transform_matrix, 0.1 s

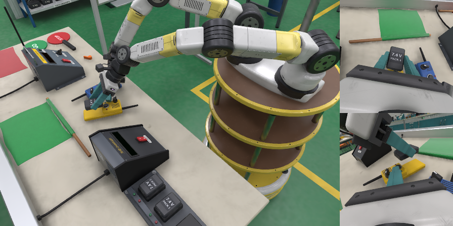R 684 -395 55, 66 66 -35, 71 -71 0, 0. L 756 -384 89, 63 -25 -73, -38 -93 0, 49. Camera 994 418 842, -43 -53 -73, -77 64 -1
right matrix: 0.244 0.709 0.662 0.684 0.249 -0.705 0.664 -0.395 0.937 0.003 -0.349 0.055; gripper: 0.000
left matrix: 0.680 -0.375 0.630 0.756 -0.276 -0.927 -0.255 -0.384 0.680 -0.001 -0.733 0.089; gripper: 0.049

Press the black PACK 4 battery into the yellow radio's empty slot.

right matrix: 0.253 0.709 0.658 0.682 0.255 -0.705 0.662 -0.396 0.933 0.000 -0.360 0.051
left matrix: 0.665 -0.387 0.639 0.766 -0.283 -0.922 -0.265 -0.400 0.691 -0.005 -0.723 0.083; gripper: 0.039
